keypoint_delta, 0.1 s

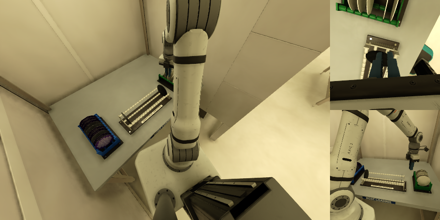R 21 494 609, -1 100 -1, 92 1 -39, 8. Camera 682, 0 84 55, 100 0 0

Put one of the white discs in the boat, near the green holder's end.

R543505547501501510502500494
